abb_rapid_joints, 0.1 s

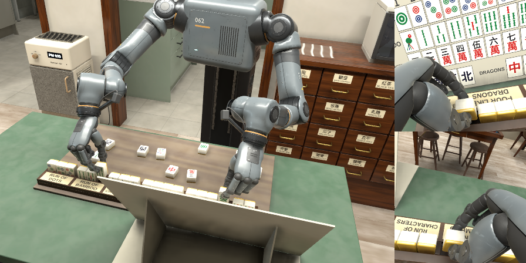R joints 41 32 -31 86 38 -68 54, 704 -130 82, -2 38 -93, 99 -14 -8, 7, tips 16 30 123, 25 61 124, 6 45 64, -14 43 57. L joints 23 25 -12 101 18 -79 54, 654 231 84, 10 -34 -94, -91 -40 5, 6, tips 16 -32 123, 25 -63 124, 6 -45 64, -13 -42 57. Torso joints 613. Base. Camera 1302 377 675, -79 -29 -53, -37 93 5
T_ROB_R: MoveAbsJ [40.6,32.2,-31.3,86.3,37.8,-67.8,54.2], vmax, fine, tool0;
T_ROB_R: g_MoveTo 6.6;
T_ROB_R: Set_thumb [16.1,30.0,123.2];
T_ROB_R: Set_index [24.8,61.3,124.3];
T_ROB_R: Set_middle [5.6,44.8,63.9];
T_ROB_R: Set_ring [-13.5,42.6,56.9];
T_ROB_L: MoveAbsJ [23.1,25.0,-12.0,101.1,18.4,-79.2,53.9], vmax, fine, tool0;
T_ROB_L: g_MoveTo 5.9;
T_ROB_L: Set_thumb [15.8,-31.5,122.7];
T_ROB_L: Set_index [25.0,-62.9,124.0];
T_ROB_L: Set_middle [5.6,-45.0,63.6];
T_ROB_L: Set_ring [-13.5,-42.0,56.9];
Set_torso [613.3];
Set_base [0.0,0.0,0.0];

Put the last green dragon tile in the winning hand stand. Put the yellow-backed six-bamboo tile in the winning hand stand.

T_ROB_R: MoveAbsJ [39.9,32.5,-32.6,85.1,37.8,-65.3,54.1], vmax, fine, tool0;
T_ROB_R: g_MoveTo 0.0;
T_ROB_R: Set_thumb [18.9,41.1,120.2];
T_ROB_R: Set_index [23.8,50.9,121.1];
T_ROB_R: Set_middle [5.6,44.3,64.1];
T_ROB_R: Set_ring [-13.4,42.6,56.8];
T_ROB_L: MoveAbsJ [22.1,24.4,-12.9,99.9,17.4,-77.0,54.0], vmax, fine, tool0;
T_ROB_L: g_MoveTo 0.0;
T_ROB_L: Set_thumb [18.6,-42.4,119.7];
T_ROB_L: Set_index [24.0,-53.7,120.6];
T_ROB_L: Set_middle [5.6,-44.5,63.7];
T_ROB_L: Set_ring [-13.3,-41.6,57.1];
Set_torso [612.5];
